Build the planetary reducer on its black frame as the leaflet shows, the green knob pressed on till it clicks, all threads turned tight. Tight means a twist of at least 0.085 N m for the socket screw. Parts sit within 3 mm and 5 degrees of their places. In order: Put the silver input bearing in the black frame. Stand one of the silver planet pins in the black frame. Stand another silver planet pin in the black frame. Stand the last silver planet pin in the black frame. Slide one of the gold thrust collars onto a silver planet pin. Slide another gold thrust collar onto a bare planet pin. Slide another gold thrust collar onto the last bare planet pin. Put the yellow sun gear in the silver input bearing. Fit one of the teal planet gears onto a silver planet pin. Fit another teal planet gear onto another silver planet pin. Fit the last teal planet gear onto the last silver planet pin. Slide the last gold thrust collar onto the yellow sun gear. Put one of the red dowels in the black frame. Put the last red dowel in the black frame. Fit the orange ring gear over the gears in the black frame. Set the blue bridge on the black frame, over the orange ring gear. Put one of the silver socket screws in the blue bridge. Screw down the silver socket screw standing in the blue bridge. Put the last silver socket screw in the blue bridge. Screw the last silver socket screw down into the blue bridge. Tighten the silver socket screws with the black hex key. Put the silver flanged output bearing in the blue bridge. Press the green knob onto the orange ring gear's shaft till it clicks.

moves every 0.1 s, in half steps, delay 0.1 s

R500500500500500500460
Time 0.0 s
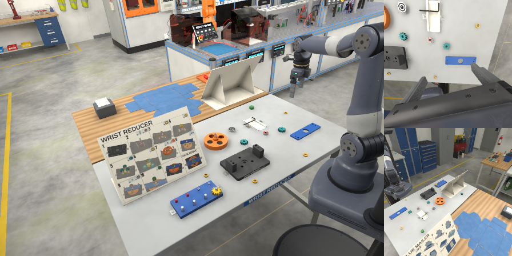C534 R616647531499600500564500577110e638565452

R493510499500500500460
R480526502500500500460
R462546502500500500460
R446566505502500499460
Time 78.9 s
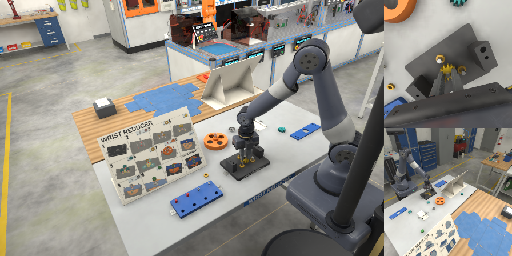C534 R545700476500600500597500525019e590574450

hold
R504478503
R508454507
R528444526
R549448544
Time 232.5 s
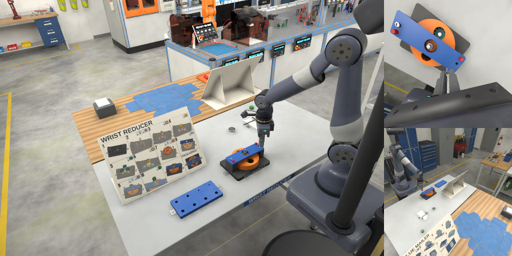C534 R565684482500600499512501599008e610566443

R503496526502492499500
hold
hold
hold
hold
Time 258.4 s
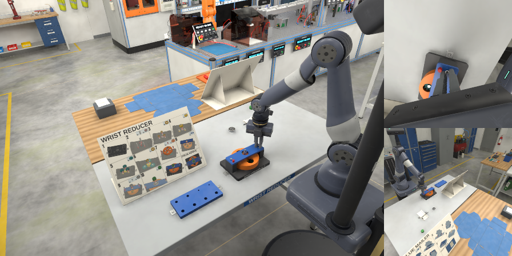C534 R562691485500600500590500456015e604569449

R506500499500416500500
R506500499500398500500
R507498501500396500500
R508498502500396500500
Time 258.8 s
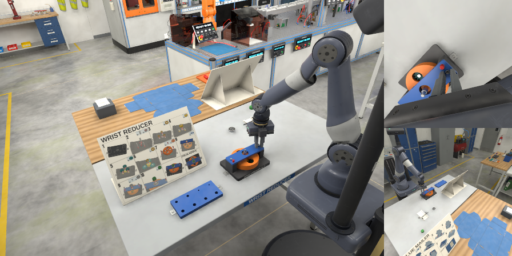C534 R563691485500600500597500526014e604569448

R508500502500396500500
R506500503500398500500
R506500503499398498500
R506500506499394498500
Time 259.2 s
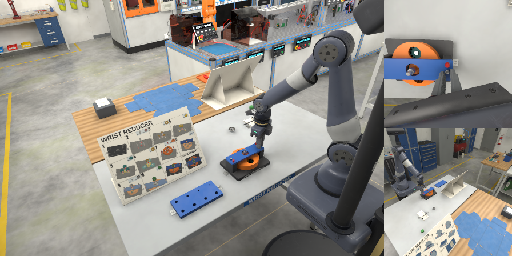C534 R564691486500600500550500586014e605568449

R503500505498402501500
R502498504498440501500
R501498502500478500500
hold
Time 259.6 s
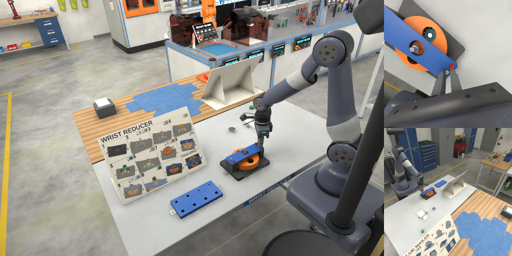C534 R565691487500600500505500600014e605569449

hold
R501500497500544500486
R502500495500588500500
R499500494502604499500
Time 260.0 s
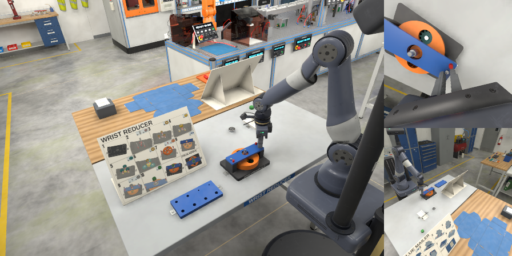C534 R564691486500600500546500589014e605569449

R497498495502604499500
R497498495501604502500
R495498496501604502500
R496498497501606502500
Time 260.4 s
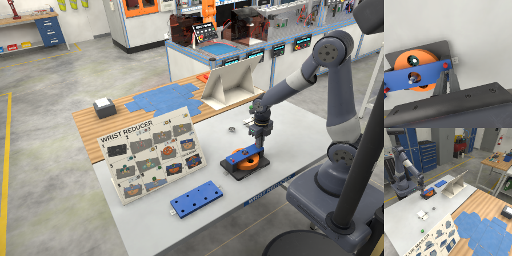C534 R564691485500600500592500539009e605569448

R495498498500604500500
R496498500500604500500
R496498500501598502500
R498498501501560502500
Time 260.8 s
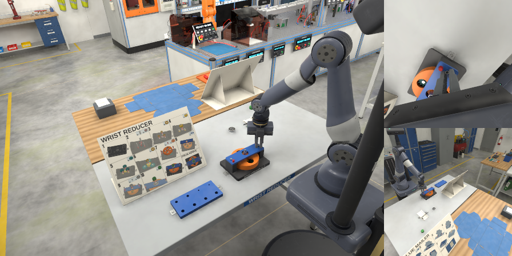C534 R562692485500600500593500464009e604569449

R500498500501514502510
R502498499500460500505
R505498497500416500500
R508500498500398500500
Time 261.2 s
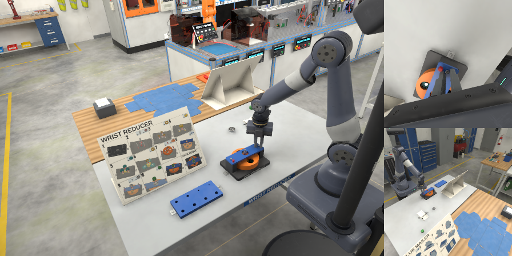C534 R562691485500600500599500485014e604569448

R509500500498394501500
R508500502497394499500
R506498503500396500500
R506498503500396500500
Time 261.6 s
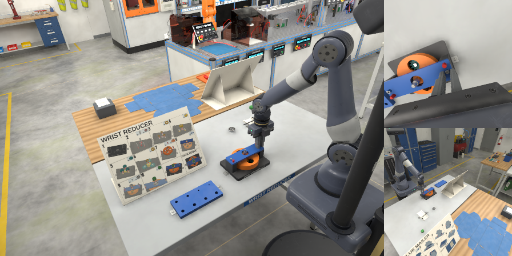C534 R564691485500600500573500568014e605568448

R507500505500394500500
R506500506500396500500
R503500505499404498500
R502498504499438498500
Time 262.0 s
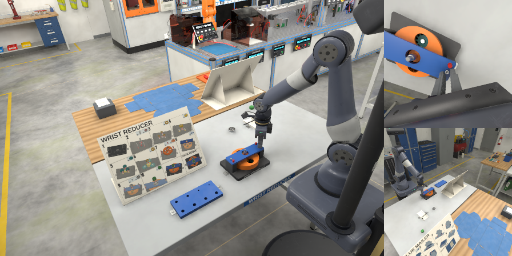C534 R565691486500600500514500599014e605569449

R501500502500486500486
R501498497501542502500
R501498493500584500500
R499498494500602500500
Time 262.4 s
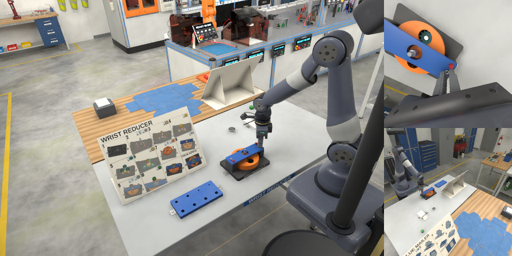C534 R564691486500600500537500593009e605569449

R497498495500606500500
R497498495503604501500
R496498497503604501500
R495498498501604502500
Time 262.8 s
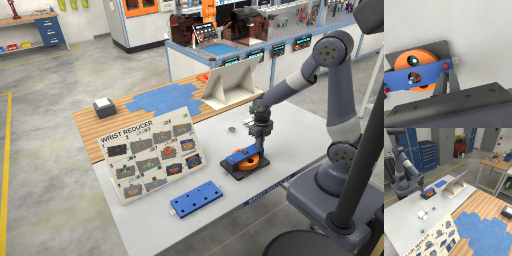C534 R564692485500600500592500539009e605569448

R495498498501604502500
R496498500501604502500
R496498500501598502500
R498498501500560500500
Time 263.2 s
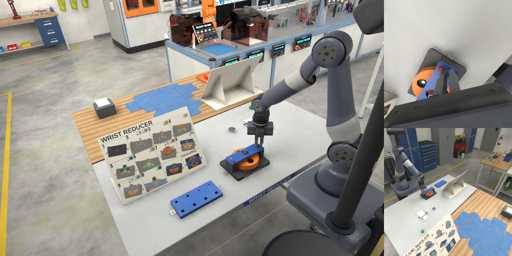C534 R562692485500600500593500463009e604569449

R500498500500514500510
R502498499500458500505
R506498499498416501500
R509498500498400501500
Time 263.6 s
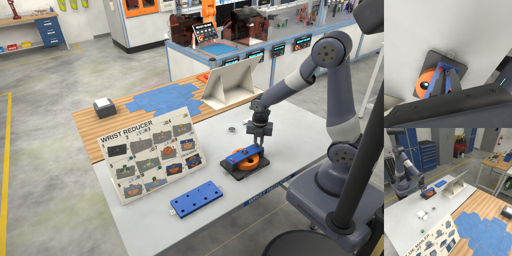C534 R562691485500600500599500486014e604569449

R509500500500396500500
R507500501500394500500
R506500503500396500500
R507498505500396500500
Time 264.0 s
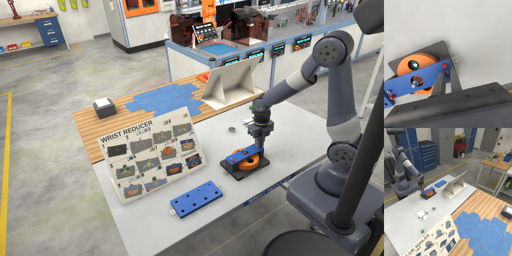C534 R564691485500600500573500568014e605568448

R506498503499396498500
R505500504499396498500
R503500505500404500500
R502500504500440500500
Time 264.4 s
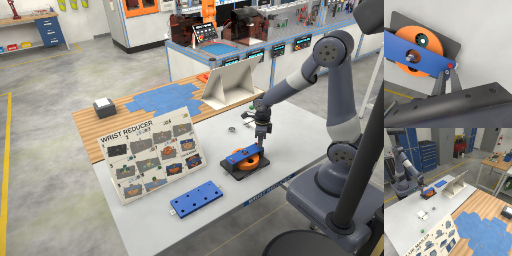C534 R565691486500600500514500599014e605569449

R503500501500486500486
R501498497500542500500
R500498496500584500500
R497498495500600500500
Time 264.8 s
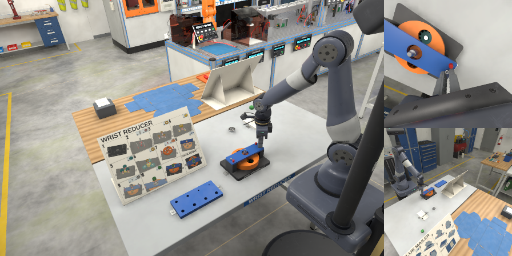C534 R565691486500600500537500593009e605569449

R497498495501606502500
R495498496501606502500
R496498497501606502500
R495498498500604500500
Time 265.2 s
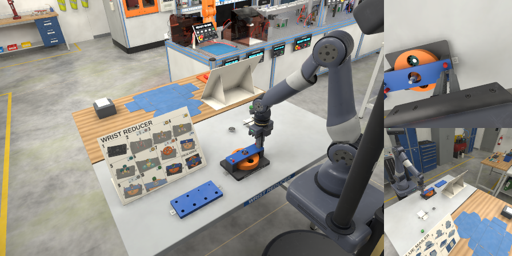C534 R564692485500600500592500539009e605569448

R496498500500604500500
R494498501503606501500
R495498503503598501500
R496498502501562502500
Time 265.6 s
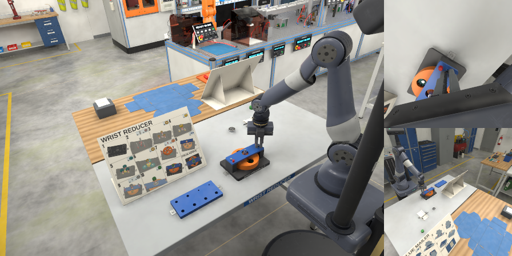C534 R562692485500600500593500464009e604569449

hold
hold
R501498502500500500500
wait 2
R503498501500460500510
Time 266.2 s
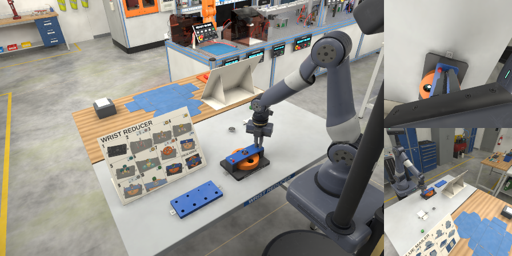C534 R562692485500600499589500454009e604569449

R506498499500418500506
R507498501500404500500
R507500501500406500500
R505500502500406500500
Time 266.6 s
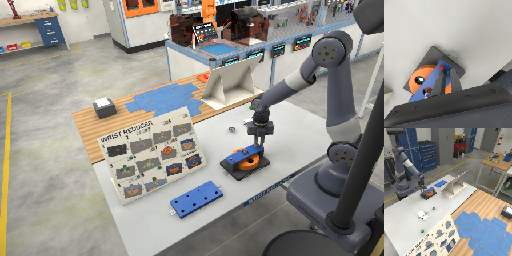C534 R563691485500600500598500518015e604569449

R506498503500404500500
R506498503500404500500
R506500503498406501500
R504500503499406498500
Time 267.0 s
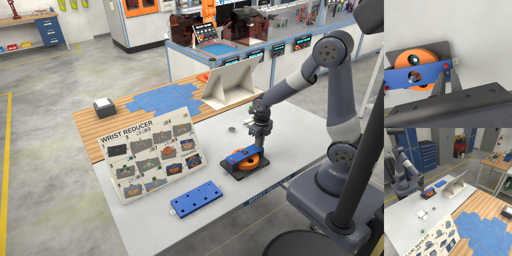C534 R564691486500600500568500573015e605568449

R502500504499412498500
R501500502500444500500
hold
hold
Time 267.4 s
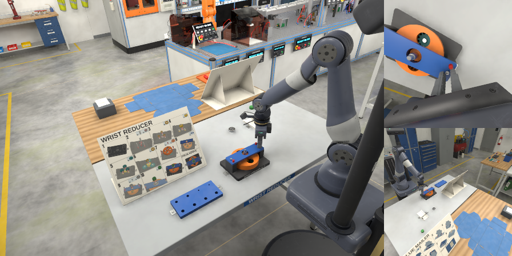C534 R564692486500600500523500597015e605569449

hold
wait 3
R502498499500500500485
hold
hold
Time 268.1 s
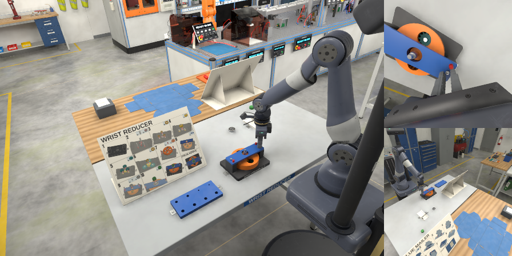C534 R564691486500600500523500597009e605569449

hold
R502500499500524500500
R501500497500568500500
R498500496500596500500
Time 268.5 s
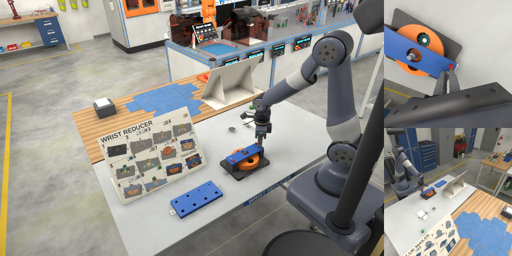C534 R564691486500600500546500589009e605569449

R498500496500604500500
R498498496501606502500
R496498497501608502500
R497498499501604502500
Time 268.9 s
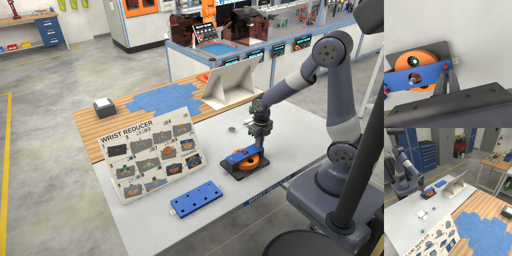C534 R563691485500600500592500538009e604569449

R496498500501608502500
R497498499500584500500
R500498500500542500500
R500498500501510502510
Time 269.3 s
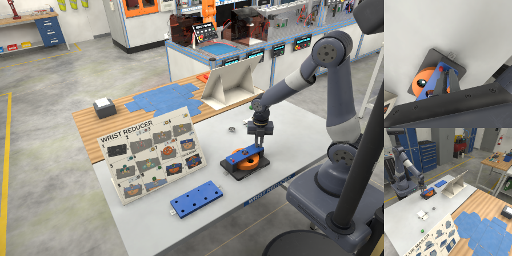C534 R563691485500600500596499473009e604569449

R500498500501500502505
R500498500500500500500
hold
hold
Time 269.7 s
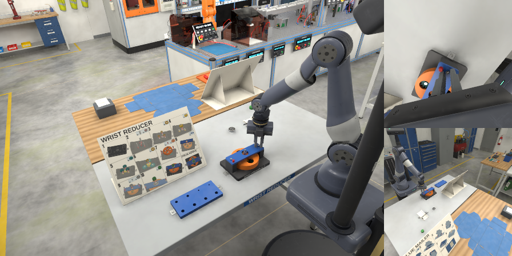C534 R562691485500600500596500472014e604569449

hold
hold
hold
R503500501
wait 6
R504500498500456500500
R506500499500410500500
